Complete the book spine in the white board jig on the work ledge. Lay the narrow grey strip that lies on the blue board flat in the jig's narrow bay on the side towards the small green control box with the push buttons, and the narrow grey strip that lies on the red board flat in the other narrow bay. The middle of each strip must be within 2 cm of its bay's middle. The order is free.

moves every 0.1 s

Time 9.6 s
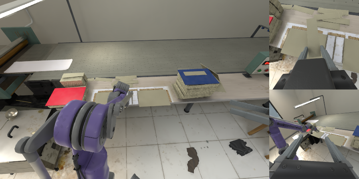C547 R584584312421523557561541568080e549558216 L471668395480581554594500534045e475558281

L536516490500519499500
L534520490499518500500
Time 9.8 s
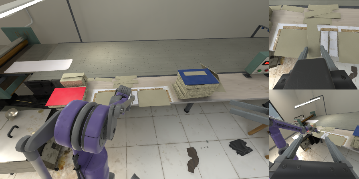C547 R584584312421523557561541568080e549558216 L478671393488581557598500520045e476558280

L530525492499515500500
L524528493500511499500
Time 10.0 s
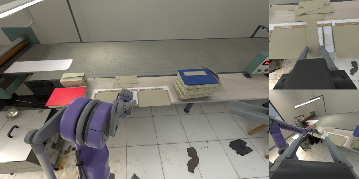C547 R584584312421523557561541568080e549558216 L485677392494582557599501510045e477559283

L515527495500506499500
L508523498
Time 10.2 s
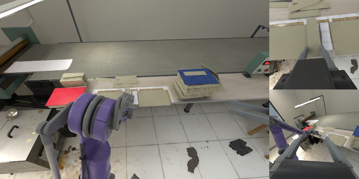C547 R584584312421523557561541568080e549558216 L487681391496581558600500507045e478561287

L503514499
hold
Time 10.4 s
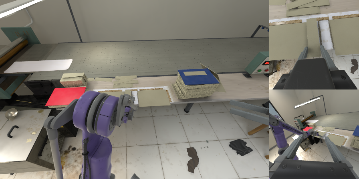C547 R584584312421523557561541568080e549558216 L488685390496582558600500507045e479562290

L500501500
hold
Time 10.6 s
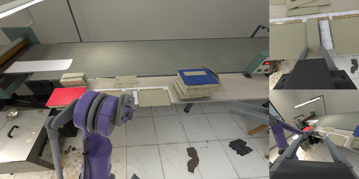C547 R584584312421523557561541568080e549558216 L488685391496582558600500507045e479562291

hold
hold
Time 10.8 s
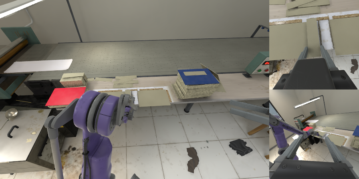C547 R584584312421523557561541568080e549558216 L488685391496582558600500507045e479563291

hold
L501504499500502500500
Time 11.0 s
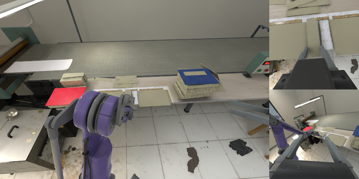C547 R584584312421523557561541568080e549558216 L488685391496582558600500507045e479563291

L503508499
L503509499500502500500
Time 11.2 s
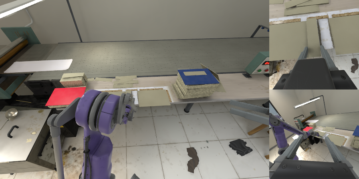C547 R584584312421523557561541568080e549558216 L489687390497582558600500505045e479563292

L502508499
L500506499
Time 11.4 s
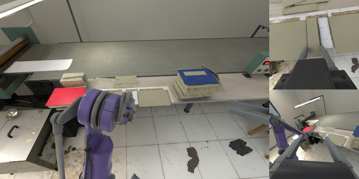C547 R584584312421523557561541568080e549558216 L489689390498582558600500504045e480564294

L500504500
hold
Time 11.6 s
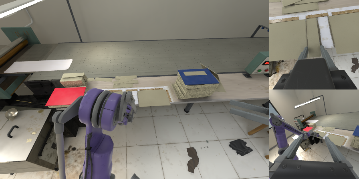C547 R584584312421523557561541568080e549558216 L489689390498582558600500504045e480564295

hold
hold
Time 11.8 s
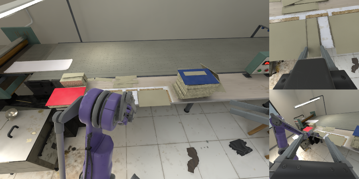C547 R584584312421523557561541568080e549558216 L489690390498582558600500504045e480564295

L501500500
hold
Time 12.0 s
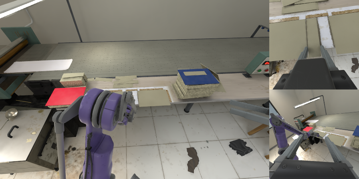C547 R584584312421523557561541568080e549558216 L489690390498582558600500504045e480564295

L501500500
hold
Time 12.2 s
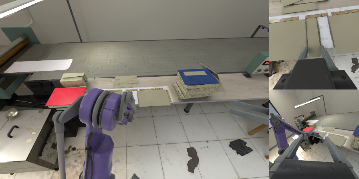C547 R584584312421523557561541568080e549558216 L489690390498582558600500504045e480565295

hold
hold
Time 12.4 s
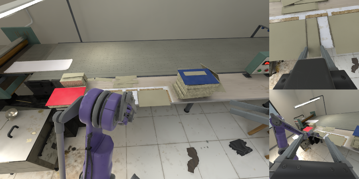C547 R584584312421523557561541568080e549558216 L489690390498582558600500504045e480564295

hold
L500500500500499500518
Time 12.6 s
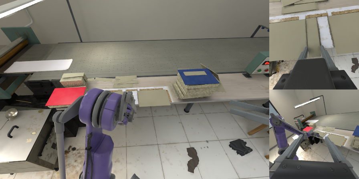C547 R584584312421523557561541568080e549558216 L489690390498582558600500504045e480564295

hold
L500500500500500500500
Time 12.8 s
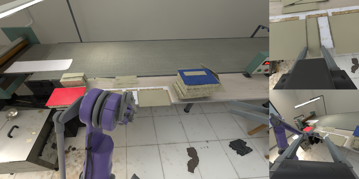C547 R584584312421523557561541568080e549558216 L489690390497582558600500505057e480565295

hold
hold
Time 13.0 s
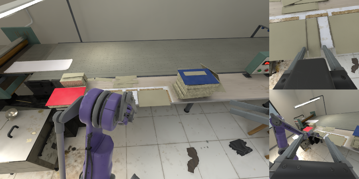C547 R584584312421523557561541568080e549558216 L489690390497582558600500505063e480564295

hold
hold
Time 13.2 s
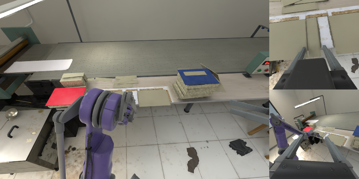C547 R584584312421523557561541568080e549558216 L489690390497582558600500505063e480564295

hold
R500497500 L501497500
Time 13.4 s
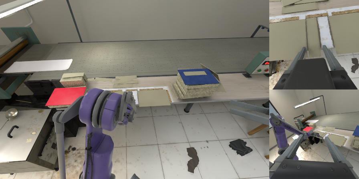C547 R584584312421523557561541568080e549558216 L489689390497582558600500505063e480564295

R501489501e500489501 L502490501e501490502
R501482501e501479501 L502482502e502481507
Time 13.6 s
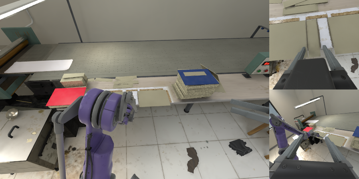C547 R585582312421523557561540568080e550559217 L490688391498582558600500505063e481565295

R501481501e500474501 L501480502e503477511
R501489501e499480500 L500489500e503484511
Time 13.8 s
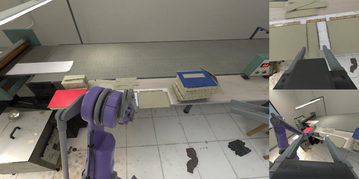C547 R585584312421523557561541568080e549558216 L490689391497582558600500505063e480565296

R499496499e499490500 L497497498e501493507
L497501497
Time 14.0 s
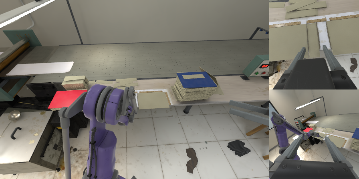C547 R585585312421523557561541568080e549557216 L489691390497582558600500505063e481565298

hold
hold
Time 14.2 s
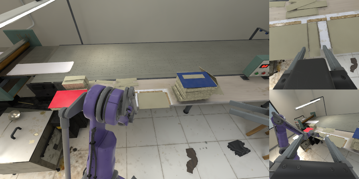C547 R585585312421523557561541568080e550557217 L489691390497582558600500505063e481565299

R501500501
L501498501500500500460
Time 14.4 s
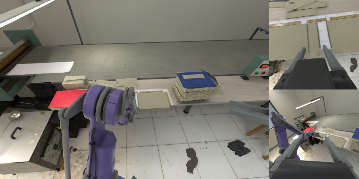C547 R585585312421523557561541568080e549557217 L489691390497582558600500505063e481565298

L502488501500501500460
L506477501500502500460
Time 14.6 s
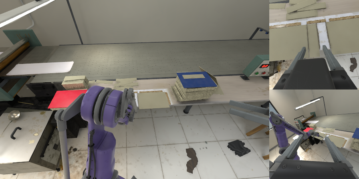C547 R585585312421523557561541568080e550557217 L490689390498582558600500504062e481564296

L516468505501504500460
L527463509502507499460
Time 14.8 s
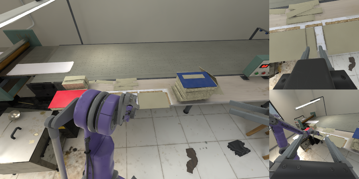C547 R585585312421523557561541568080e550557217 L494680392500581558600500500025e480561291

L536463513502509499468
L542466515502509499500
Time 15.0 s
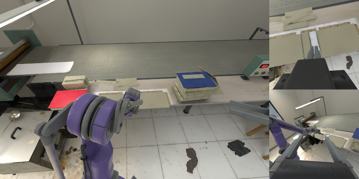C547 R585585312421523557561541568080e550557217 L502672395504581559600499494000e479559285

L546469517503509499500
L548472517503509499500
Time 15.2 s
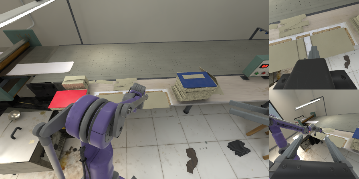C547 R585585312421523557561541568080e550557217 L512666398509580560599499487000e480559284

L549476517503510499500
L550478518502510499500
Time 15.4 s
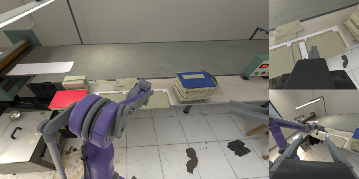C547 R585585312421523557561541568080e550557217 L523661402513579560598499480000e481559284

L551480519502510499500
L552481519503510499500
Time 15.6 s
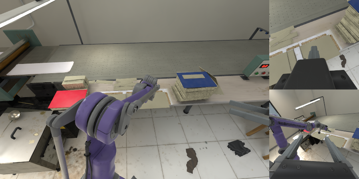C547 R585585312421523557561541568080e550557217 L534657406518578560596499473000e483560287

L552483519503509499500
L552484519502509499500
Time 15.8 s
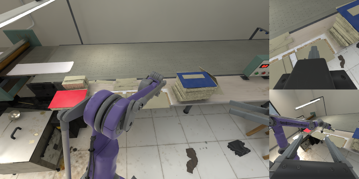C547 R585585312421523557561541568080e550557217 L545653410522577560594499467000e486562290

L552486519502510498500
L553487520502510498500
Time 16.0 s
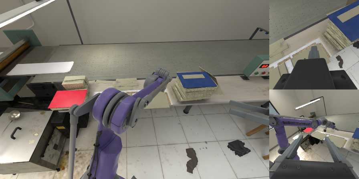C547 R585585312421523557561541568080e550557217 L556650415527576559592498460000e489564294

L553489520502509499500
L553490520503509499500
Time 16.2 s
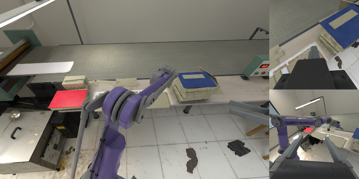C547 R585585312421523557561541568080e550557217 L567648419531575558589499454000e493568299

L553492521503510499500
L553493522502510499500
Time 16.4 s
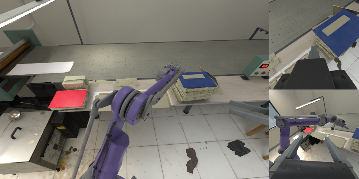C547 R585585312421523557561541568080e550557217 L579646424536574557585499448000e498573304

L552496523502510499500
L552499523503509498500
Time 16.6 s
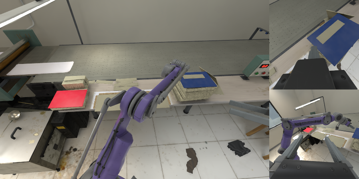C547 R585585312421523557561541568080e550557217 L590645429540573555581500442000e503579309

L549502523503509498500
L545505523502508499500
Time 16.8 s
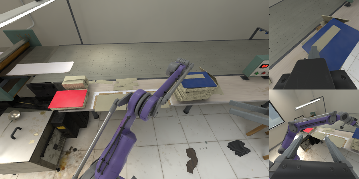C547 R585585312421523557561541568080e550557217 L598646432543572555579500438000e509588315

L535509521501505499500
L524511517501503499500
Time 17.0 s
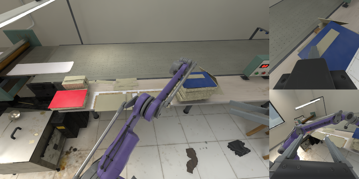C547 R585585312421523557561541568080e549557217 L607648438546571553576500435000e514601321

L512507510
L504503504
